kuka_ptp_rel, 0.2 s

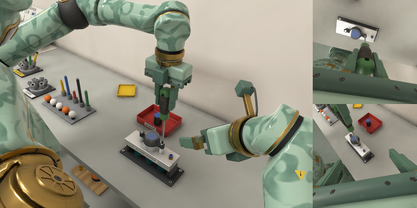R joints 50 75 -19 119 -89 88 -57, 431 -260 269, 25 71 -66, 94 -33 0, 110. L joints 126 -9 -96 68 -97 110 53, 441 -109 275, 0 0 -100, 23 -97 0, 32. Torso joints 300. Base. Camera 80 -455 614, 57 60 -57, 75 -66 5

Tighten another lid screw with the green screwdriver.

R: PTP_REL {A1 0.03, A2 -0.02, A3 -0.01, A4 0.04, A5 -0.03, A6 0.01, A7 0.05}
R: GRIP(110.0)
L: PTP_REL {A1 0.50, A2 0.33, A3 -0.57, A4 0.67, A5 0.93, A6 -0.72, A7 -23.35}
L: GRIP(21.6)
